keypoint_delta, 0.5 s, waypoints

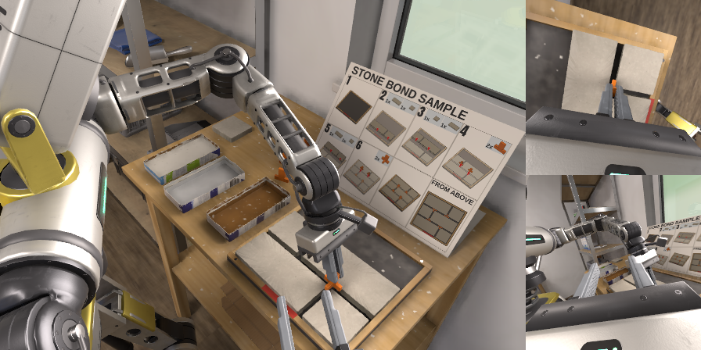R 58 502 302, -15 -16 98, 99 0 15, 52. L 138 656 460, 23 94 -25, -74 0 -67, 6. Base. Camera 726, 0 66 75, 100 0 0

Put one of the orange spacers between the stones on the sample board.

R499500501501500500501499500 L500512500504500504496500496 B500500500
